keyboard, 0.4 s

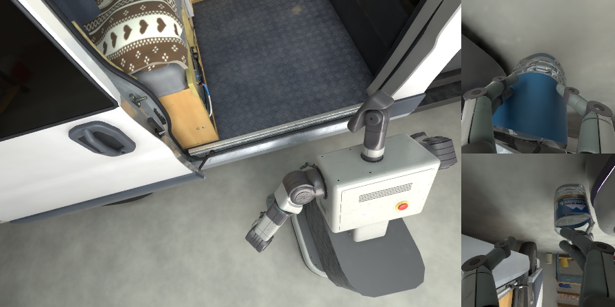R 240 1543 442, -72 69 -3, 15 10 -98, 70, tips 0 -44 145, 12 43 146, -12 43 146. L 23 1746 217, 36 84 40, -88 17 44, 64, tips 0 38 145, 12 -38 146, -12 -48 146. Camera 1854, -14 92 37, 99 15 0

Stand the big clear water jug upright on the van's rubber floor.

R> a2 s2 L> a2 s4 x3 thumb 0 5 0 index 0 -4 0 middle 0 1 0
